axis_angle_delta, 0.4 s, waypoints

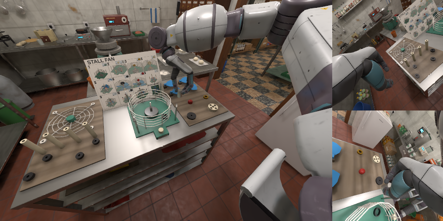R 603 -380 161, -17 19 -97, -76 -66 0, 16, tips 22 39 153, 30 73 155, 5 77 154. L 620 439 283, 1 -1 -100, -93 38 -1, 18, tips 21 -31 153, 23 -84 155, 9 -54 93. Base. Head -33 45. Camera 226 -44 496, 60 -39 -70, -54 -84 0

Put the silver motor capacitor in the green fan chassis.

right position: 0.2 5.7 0.8; rotation: 0.02 -0.01 1.00 25.9; gripper: 0.1; thumb: 0.1 1.2 -0.4; index: 0.0 -0.7 -0.2; middle: 0.1 -0.6 -0.2
left position: 0.0 0.0 0.0; rotation: -0.76 -0.64 0.03 0.1; gripper: 1.8; thumb: 0.0 0.0 0.0; index: 0.0 0.0 0.0; middle: 0.0 0.0 0.0
base: 0.0 0.0 0.0
